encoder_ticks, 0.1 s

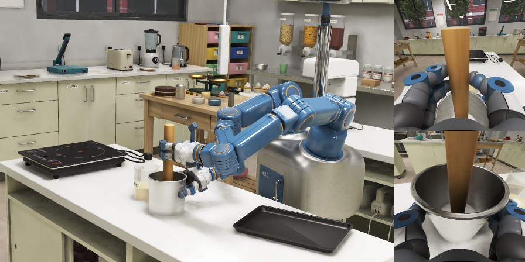R joints -8 105 60 60 9 -70 9, 660 214 73, 95 2 -32, 2 -100 0, 102, tips 0 -63 117, 15 63 118, -15 59 119. L joints 30 68 15 44 59 76 -26, 689 225 212, 43 -90 -4, -90 -43 0, 25, tips 0 24 115, 15 -24 117, -15 -24 117. Torso joints 178. Camera 1317 1858 650, -39 -89 -21, -92 39 4
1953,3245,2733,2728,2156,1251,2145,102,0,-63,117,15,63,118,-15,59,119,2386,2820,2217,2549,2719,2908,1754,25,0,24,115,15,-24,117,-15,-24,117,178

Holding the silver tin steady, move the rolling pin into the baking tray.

1953,3245,2733,2727,2156,1251,2145,86,0,-43,120,15,48,121,-15,44,119,2386,2820,2217,2549,2719,2908,1754,11,0,8,106,15,-10,111,-15,-11,111,178
